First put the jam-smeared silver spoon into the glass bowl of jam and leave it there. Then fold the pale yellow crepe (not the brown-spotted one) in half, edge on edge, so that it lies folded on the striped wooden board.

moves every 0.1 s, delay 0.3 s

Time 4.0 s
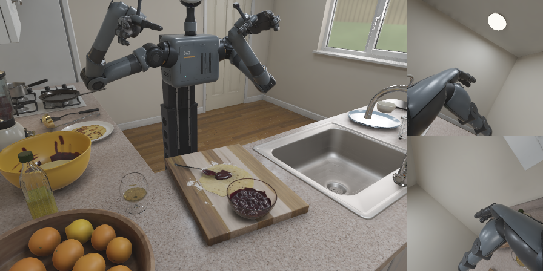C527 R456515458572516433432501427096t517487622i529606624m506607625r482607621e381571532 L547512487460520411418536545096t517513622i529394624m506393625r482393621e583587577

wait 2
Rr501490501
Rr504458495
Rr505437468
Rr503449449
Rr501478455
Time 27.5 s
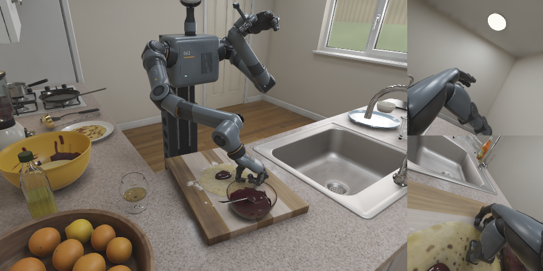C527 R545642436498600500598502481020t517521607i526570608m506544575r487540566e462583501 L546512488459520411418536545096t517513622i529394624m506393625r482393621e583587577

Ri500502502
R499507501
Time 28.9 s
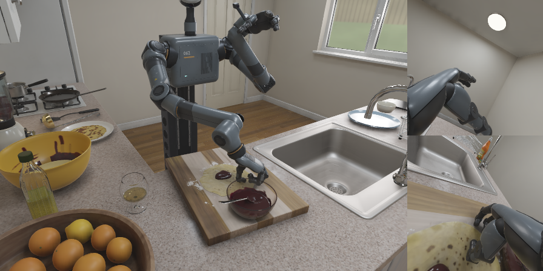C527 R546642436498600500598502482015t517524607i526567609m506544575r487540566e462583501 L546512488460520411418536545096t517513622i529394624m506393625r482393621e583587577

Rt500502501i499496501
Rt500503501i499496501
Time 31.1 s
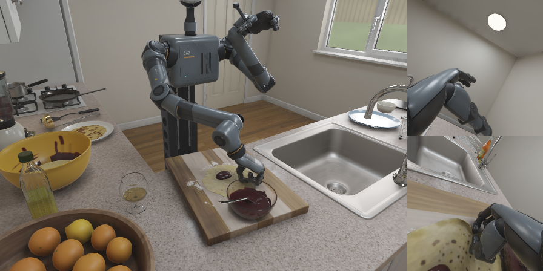C527 R545643436498600500598502482000t517533606i524550608m506544569r487540561e462583501 L546512488459520411418536545096t517513622i529394624m506393625r482393621e583587576

R498499500
R498492500500500498500
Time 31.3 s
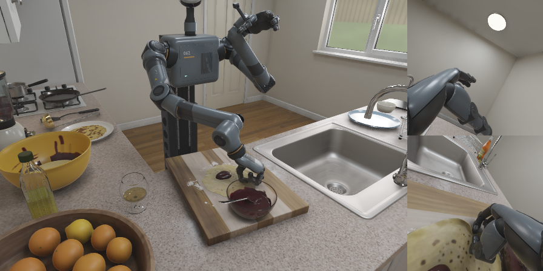C527 R545643436498600500598502482000t517533606i524550608m506544568r487541560e462583501 L546512488459520411418536545096t517513622i529394624m506393625r482393621e583587576

R497486500500500496500t501502500i500498499
R495482500499500494500t500502500i500498499
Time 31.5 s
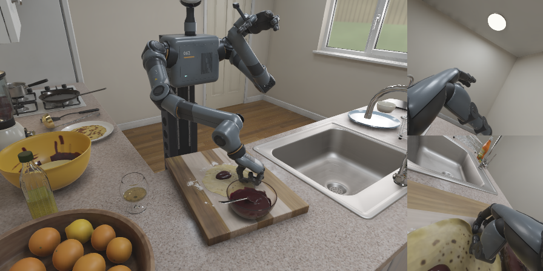C527 R545642436497600500598503482000t517534606i524550608m506544567r487542560e461583501 L546512487460520411418536545096t517513622i529394624m506393625r482393621e583587577

R493482501499500492500t500502500
R493486501499500492500t500502500
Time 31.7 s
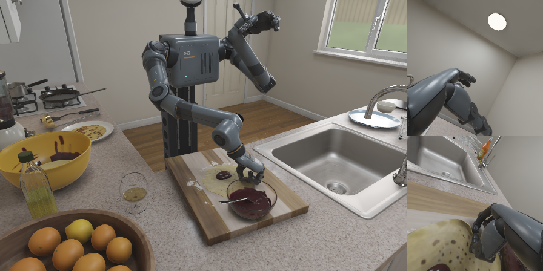C527 R545640436499600500598501482000t518535606i524549607m506544567r487542560e458584501 L547512487460520411418536545096t517513622i529394624m506393625r482393621e583587577

R495489501499500492500i500498499
R496492501499500493500i500497499
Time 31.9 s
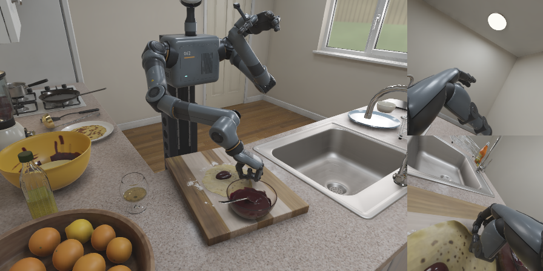C527 R544636436504600499598496482000t518535607i524548607m506544567r487542560e454585501 L547512487459520411418536545096t517513622i529394624m506393625r482393621e583587576

R496494500499500495500t500502499
hold
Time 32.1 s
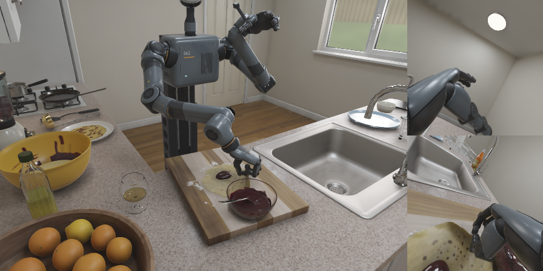C527 R543633436510599498598490482000t517536607i524548607m506544567r487542560e450587501 L546512487459520411418536545096t517513622i529394624m506393625r482393621e583587576

Rt500503499
R500500501
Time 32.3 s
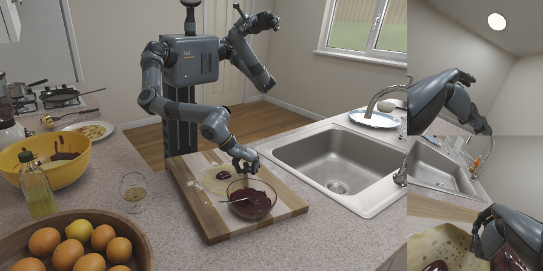C527 R542632436515599497597485482000t517536607i524548608m506544567r487542560e447588502 L546512487459520411418536545096t517513622i529394624m506393625r482393621e583587576

hold
hold
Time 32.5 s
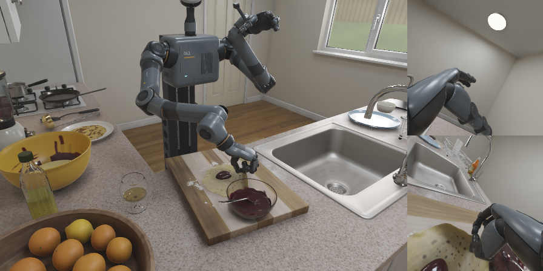C527 R542631436516599497597483482000t517536607i524548608m506544567r487542560e447588502 L546512487459520411418536545096t517513622i529394624m506393625r482393621e583587576

Ri500497498
Rt501503499
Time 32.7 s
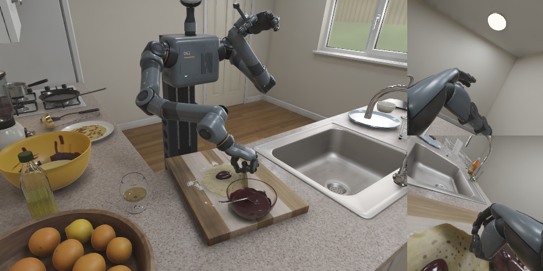C527 R542631436516599497597484482000t517536607i524548608m506544567r487542560e447588502 L547512487459520411418536545096t517513622i529394624m506393625r482393621e583587576

hold
hold
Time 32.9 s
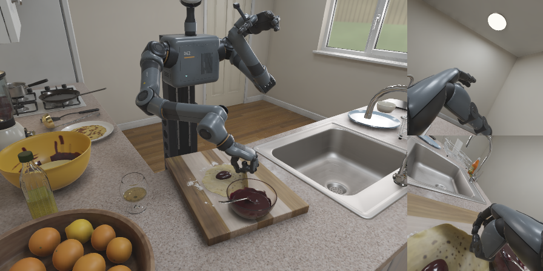C527 R542631436516599497597484482000t517536607i524548608m506544567r487542560e447588502 L547512487459520411418536545096t517513622i529394624m506393625r482393621e583587576

hold
hold
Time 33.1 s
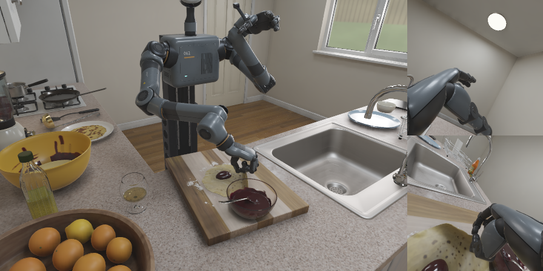C527 R542631436516599497597484482000t517536607i524548608m506544567r487542560e447588502 L547512487459520411418536545096t517513622i529394624m506393625r482393621e583587576

hold
R495496501499500496500
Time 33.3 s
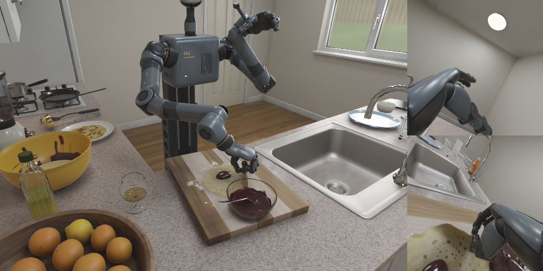C527 R542631436516599497597484482000t517536607i524548608m506544567r487542560e447588502 L547512487460520411418536545096t517513622i529394624m506393625r482393621e583587576

R489491502499500492500
R481488503498500488500
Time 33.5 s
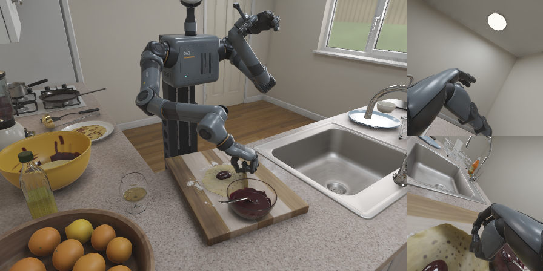C527 R542631436516599497597484482000t517536607i524548608m506544567r487542560e447588502 L547512487459520411418536545096t517513622i529394624m506393625r482393621e583587576

R476487504497500485500
R470489505497500485500
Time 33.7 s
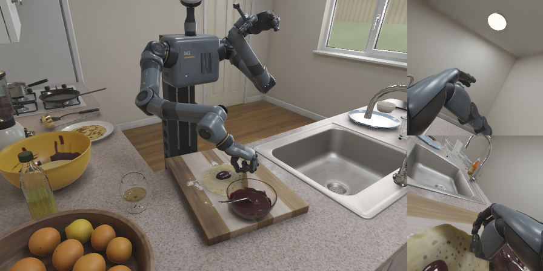C527 R541630437520598496596479482000t517536607i524548608m506544567r487542560e442590503 L547512487459520411418536545096t517513622i529394624m506393625r482393621e583587577

R468492506498500486500
R467497506499500488500
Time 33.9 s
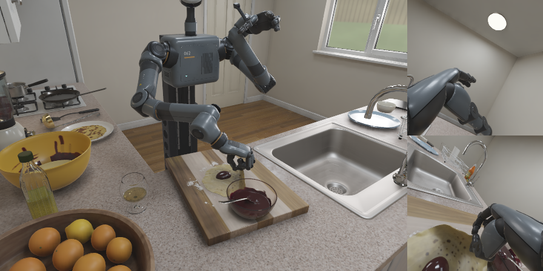C527 R537627437530595494594470482000t517536607i524548608m506544567r487542560e434593506 L547512487459520411418536545096t517513622i529394624m506393625r482393621e583587577

R467502506499500490500
R469508506499499493500
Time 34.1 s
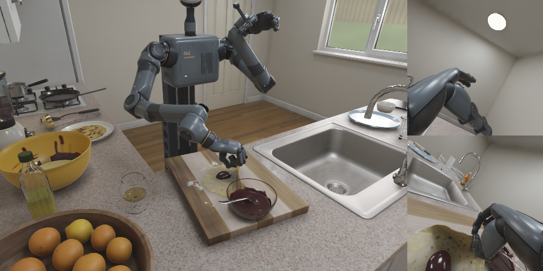C527 R530624439540591492590459483000t517536607i524548608m506544567r487542560e427596510 L546512487459520411418536545096t517513622i529394624m506393625r482393621e583587576

R471512505499499494500
R476515504
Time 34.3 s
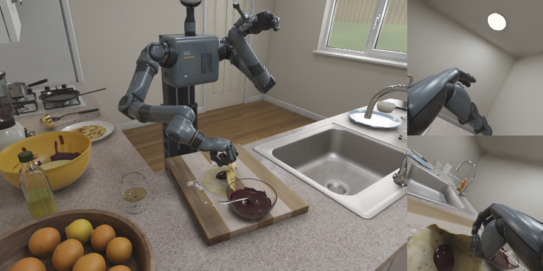C527 R523624440548587491586451483000t517536607i524548608m506544567r487542560e420598515 L546512487459520411418536545096t517513622i529394624m506393625r482393621e583587577

R482517504500500498500
R487517503
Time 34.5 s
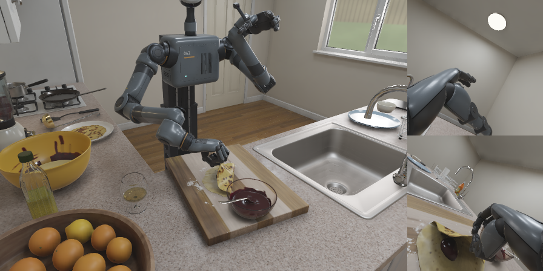C527 R516626441552585490583447484000t517536607i524548608m506544567r487542560e416600519 L546512487459520411418536545096t517513622i529394624m506393625r482393621e583587577

R490516502
R494512501501500501500
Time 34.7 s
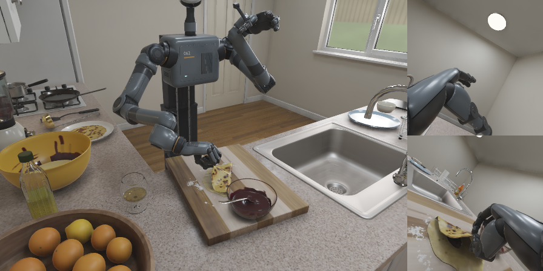C527 R512629442554583490582445485000t517536607i524548608m506544567r487542560e415602521 L546512487459520411418536545096t517513622i529394624m506393625r482393621e583587577

R496509501
R498505501500500501500
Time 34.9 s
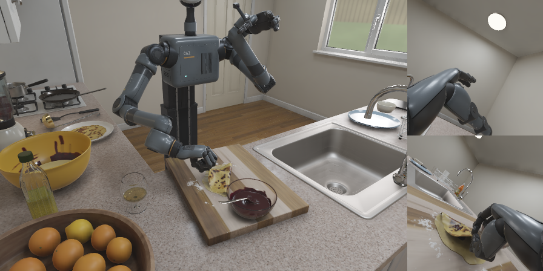C527 R509633443555583490581444485000t517536607i524548608m506544567r487542560e414603523 L547512487459520411418536545096t517513622i529394624m506393625r482393621e583587577

hold
hold
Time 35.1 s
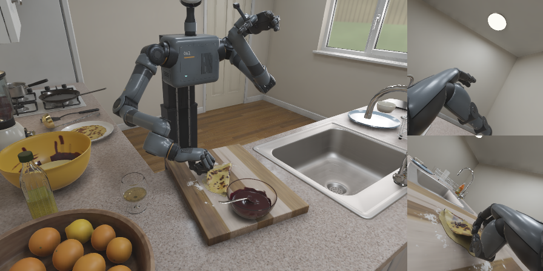C527 R508636443554583490582445484000t517536607i524548608m506544567r487542560e414603523 L547512487460520411418536545096t517513622i529394624m506393625r482393621e583587577

hold
hold
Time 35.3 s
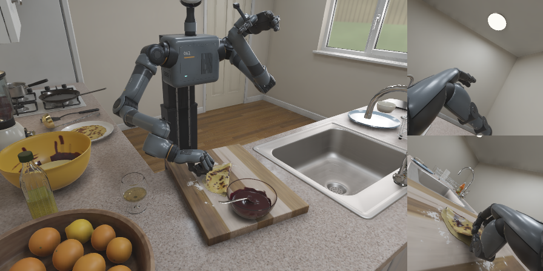C527 R507636443554584490582445484000t517536607i524548608m506544567r487542560e414603523 L547512487460520411418536545096t517513622i529394624m506393625r482393621e583587577

hold
hold
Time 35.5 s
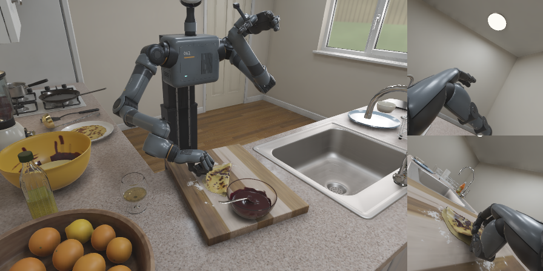C527 R507636443554584490582445484000t517536607i524548608m506544567r487542560e414603523 L547512487459520411418536545096t517513622i529394624m506393625r482393621e583587576

hold
hold
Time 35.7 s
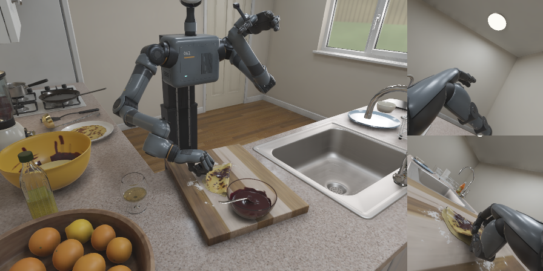C527 R507636443554584490582445484000t517536607i524548608m506544567r487542560e414603523 L547512487459520411418536545096t517513622i529394624m506393625r482393621e583587576

hold
hold
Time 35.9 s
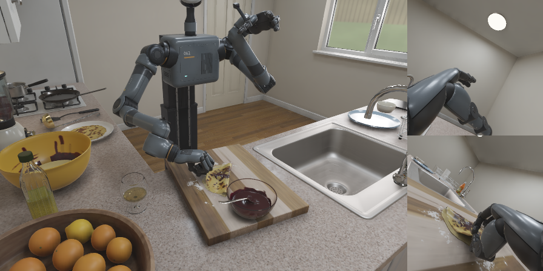C527 R507636443554584490582445484000t517536607i524548608m506544567r487542560e414603523 L547512487459520411418536545096t517513622i529394624m506393625r482393621e583587576

hold
hold
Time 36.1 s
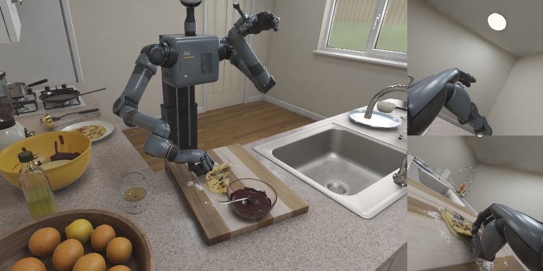C527 R507636443554584490582445484000t517536607i524548608m506544567r487542560e414603523 L547512487459520411418536545096t517513622i529394624m506393625r482393621e583587576

hold
hold
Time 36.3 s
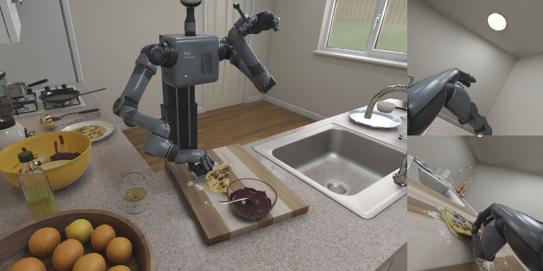C527 R507636443554584490582445484000t517536607i524548608m506544567r487542560e414603523 L547512487459520411418536545096t517513622i529394624m506393625r482393621e583587576

hold
hold
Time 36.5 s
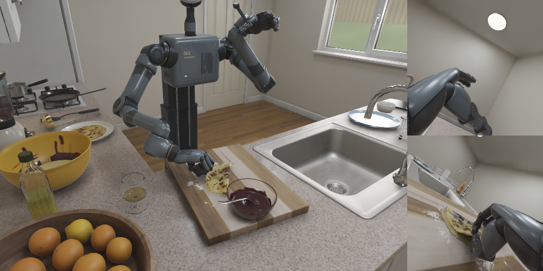C527 R507636443554584490582445484000t517536607i524548608m506544567r487542560e414603523 L547512487459520411418536545096t517513622i529394624m506393625r482393621e583587576

hold
hold
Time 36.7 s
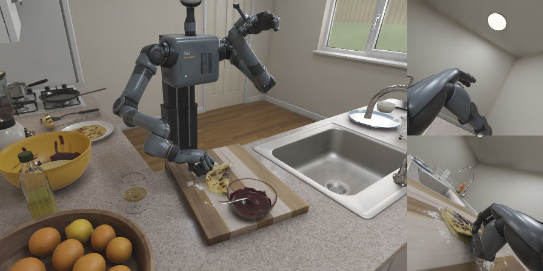C527 R507636443554584490582445484000t517536607i524548608m506544567r487542560e414603523 L547512487459520411418536545096t517513622i529394624m506393625r482393621e583587576

hold
hold
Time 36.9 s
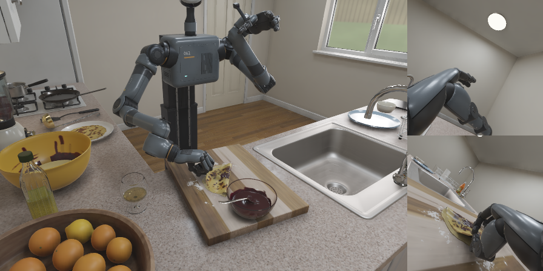C527 R507636443554584490582445484000t517536607i524548608m506544567r487542560e414603523 L547512487459520411418536545096t517513622i529394624m506393625r482393621e583587576

hold
hold
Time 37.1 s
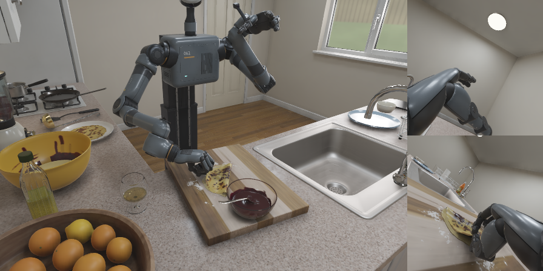C527 R507636443554584490582445484000t517536607i524548608m506544567r487542560e414603523 L547512487459520411418536545096t517513622i529394624m506393625r482393621e583587576

hold
hold
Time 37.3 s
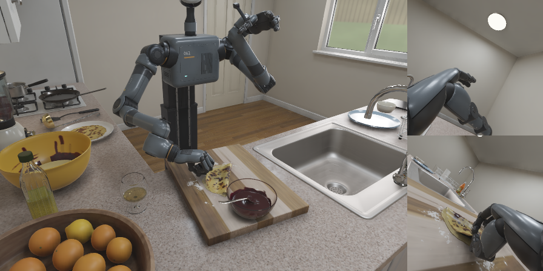C527 R507636443554584490582445484000t517536607i524548608m506544567r487542560e414603523 L547512487459520411418536545096t517513622i529394624m506393625r482393621e583587576

hold
hold
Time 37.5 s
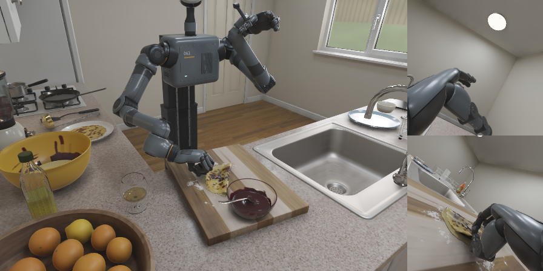C527 R507636443554584490582445484000t517536607i524548608m506544567r487542560e414603523 L547512487459520411418536545096t517513622i529394624m506393625r482393621e583587576

hold
hold
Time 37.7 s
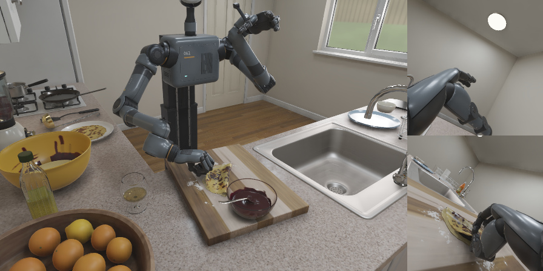C527 R507636443554584490582445484000t517536607i524548608m506544567r487542560e414603523 L547512487459520411418536545096t517513622i529394624m506393625r482393621e583587576

hold
hold
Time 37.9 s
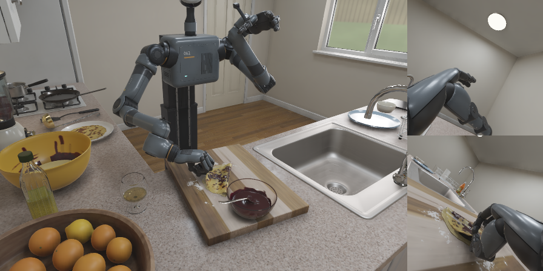C527 R507636443554584490582445484000t517536607i524548608m506544567r487542560e414603523 L547512487459520411418536545096t517513622i529394624m506393625r482393621e583587576

hold
hold
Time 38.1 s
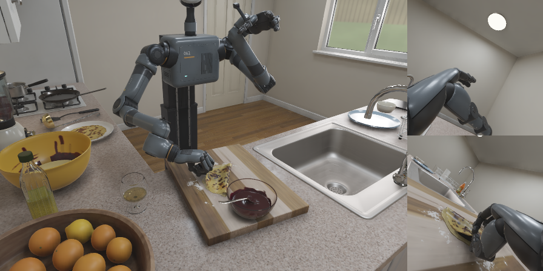C527 R507636443554584490582445484000t517536607i524548608m506544567r487542560e414603523 L547512487459520411418536545096t517513622i529394624m506393625r482393621e583587576

hold
hold
